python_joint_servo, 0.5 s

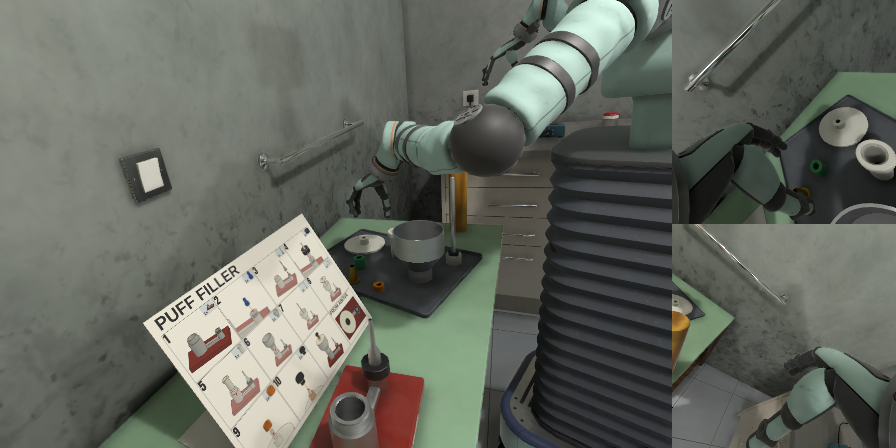R joints 41 64 -20 143 102 -129 112, 378 -223 398, 0 0 -100, 100 0 0, 81, tips 13 -10 103, 18 89 104, 3 90 105. L joints 21 58 -35 107 48 -71 79, 473 317 168, 1 -7 -100, -98 -19 0, 65, tips 13 0 104, 18 -78 106, 3 -78 105. Torso joints 317. Base. Camera -59 957 489, 66 -65 -38, -73 -67 -13
right.servo_j([0.718, 1.110, -0.358, 2.496, 1.781, -2.253, 1.958])
right.gripper.move(0.081)
right.move_thumb(0.013, -0.010, 0.103)
right.move_index(0.018, 0.089, 0.104)
right.move_middle(0.003, 0.090, 0.105)
left.servo_j([0.367, 1.017, -0.606, 1.862, 0.841, -1.231, 1.379])
left.gripper.move(0.065)
left.move_thumb(0.013, 0.000, 0.104)
left.move_index(0.018, -0.078, 0.106)
left.move_middle(0.003, -0.078, 0.105)
torso.move(0.317)
base.move(0.000, 0.000, 0.000)

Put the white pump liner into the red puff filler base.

right.servo_j([0.719, 1.111, -0.358, 2.497, 1.783, -2.253, 1.961])
left.servo_j([0.468, 0.799, -0.770, 1.802, 0.689, -1.315, 1.373])
left.gripper.move(0.066)
left.move_thumb(0.012, -0.001, 0.104)
left.move_index(0.018, -0.079, 0.106)
